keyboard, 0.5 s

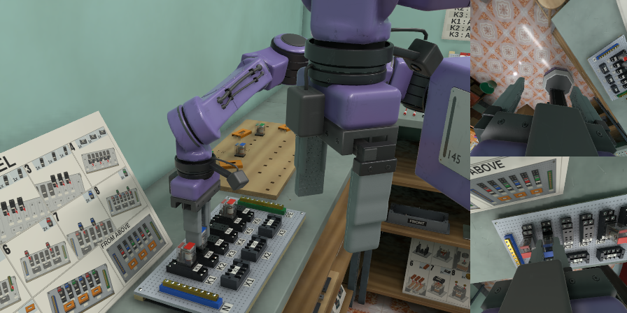R -65 472 754, 0 100 0, 40 0 92, 20. L 92 219 398, 0 100 0, -28 0 96, 94. Camera 549, 0 39 92, 100 -1 0

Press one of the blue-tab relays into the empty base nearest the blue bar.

R> f15 w1 x20
